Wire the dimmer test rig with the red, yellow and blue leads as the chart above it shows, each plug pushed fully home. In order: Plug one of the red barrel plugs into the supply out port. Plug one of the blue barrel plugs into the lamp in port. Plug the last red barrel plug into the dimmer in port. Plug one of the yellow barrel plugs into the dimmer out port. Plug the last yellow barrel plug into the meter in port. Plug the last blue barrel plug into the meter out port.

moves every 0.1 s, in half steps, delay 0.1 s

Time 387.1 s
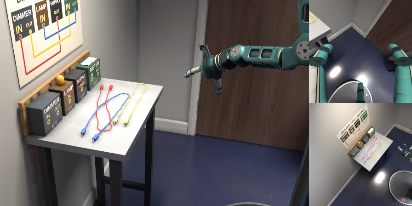C528 R556643574496568573600504502148t500416653i573542653m427542653e613579484

hold
R499500496500496498500t500506500i495497500m505497500
R495498489501490496500t500512500i490494500m510494500
R493498481504482491500t500511500i490494500m510494500
R492498475505476486500t500509500i491495500m509495500
R488498470504472484500t500506500i491495500m509495500
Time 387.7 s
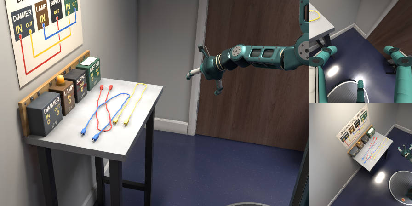C528 R554643571492567574599497513126t500429653i562536653m438536653e614578483

R488496470506468482500t500505500i491495500m509495500
R490498469506466482500t500505500i491495500m509495500
R492498475504470484500t500507500i491495500m509495500
R494498485501482489500t500508500i491495500m509495500
Rt500508500i490494500m510494500
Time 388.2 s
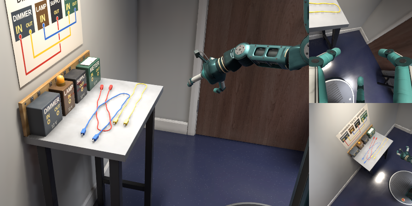C528 R552642564483566573591483537099t500439653i548528653m452528653e616577481

Rt500508500i490494500m510494500
Rt500508500i490494500m510494500
Rt500508500i490494500m510494500
Rt500508500i489494500m511494500
Rt500511500i489494500m511494500
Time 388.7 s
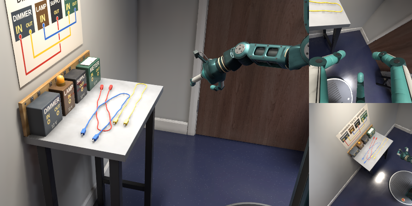C528 R552642564483566573591483537071t500450653i535520653m465520653e616577481

Rt500512500i489493500m511493500
Rt500513500i490494500m510494500
Rt500513499i494497499m506497499
Rt500513499i496498499m504498499
Rt500505498i493496497m507496497
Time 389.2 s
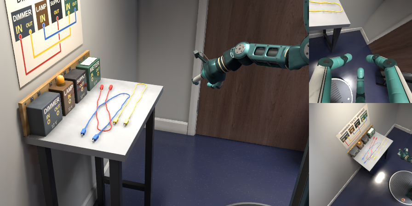C528 R552642564483566573591483537038t500468653i521512653m479512653e616577481

Rt500512495i481489491m519489491
R498500499500498500500t500503501i501500501m499500501
R491500498501494498500t500506499i495497498m505497498
R483498496503488495500t500514495i488493493m512493493
R472496495504478491500t500499501i507504502m493504502
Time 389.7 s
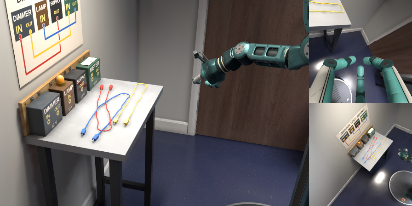C528 R550642564482566573590481539017t500479651i513507650m487507650e616577481

R465494490505472488500
R460494488507468486500
R459496486506466484500
R459496486506466484500i502501501m498501501
R461496483506466484500
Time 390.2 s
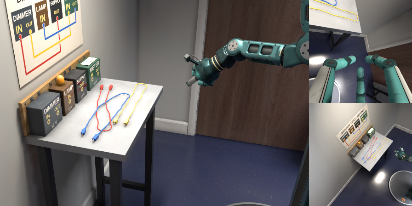C528 R541640561471565570574469560030t500477652i520512652m480512652e615579485

R462496481508466483500
R464494480506468484500
R466496480506468484500
R468496479506466484500
R469496477508466483500
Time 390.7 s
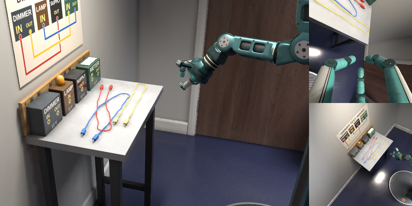C528 R531639556460565564548455575031t500477652i521512652m479512652e612580490

R471494476508466483500
R473496476506468484500
R475498475506468484500
R477498475506468482500
R481498474508468482500
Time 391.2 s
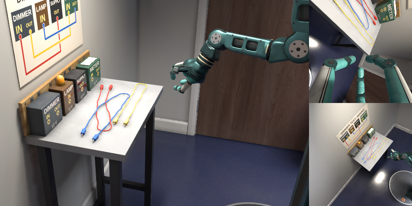C528 R524639549452568556517445582031t500477652i521512652m479512652e609581494

R483496473508468482500
R485496473508466482500
R487496472506468482500
R489496472506468482500
R493496471507468480500
